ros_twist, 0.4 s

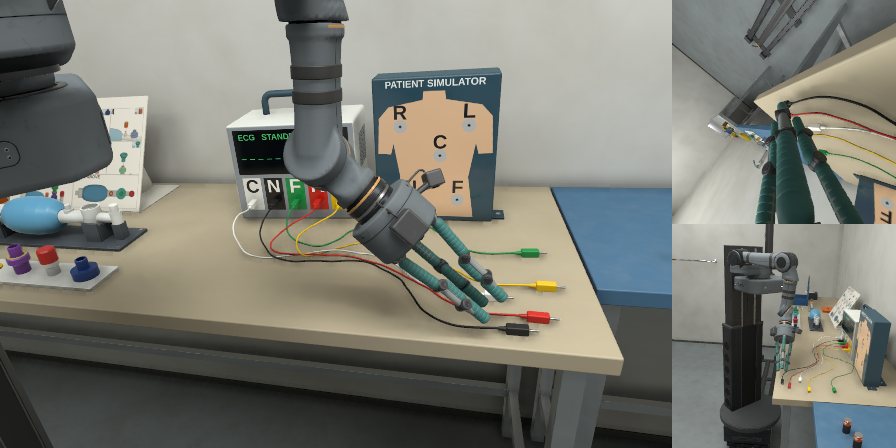R 540 -224 54, 51 -50 -70, -50 48 -72, 26. Base. Camera 128 -581 432, 43 79 -43, 86 -51 -8

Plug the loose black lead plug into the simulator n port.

twist: {linear: {x: 0.036, y: -0.028, z: -0.026}, angular: {x: 0.00, y: 0.00, z: 0.00}}
gripper: {position: 0.026}
cmd_vel: {linear: {x: 0.000, y: 0.000}, angular: {z: 0.000}}
